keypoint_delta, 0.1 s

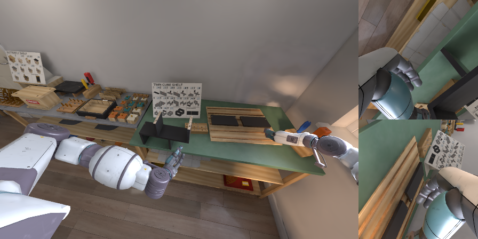R 595 579 456, 34 56 76, -93 13 33, 64, tips 21 16 153, 30 101 155, 6 100 155. L 5 624 358, 50 1 86, 0 -100 1, 51, tips 21 -22 153, 30 -93 155, 6 -93 155. Base. Camera 755, 0 71 71, 100 0 0

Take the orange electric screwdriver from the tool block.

R537478501496526478509512489t500500500i500500500 L500500500500504500500495500t500499500i500500500m500500500
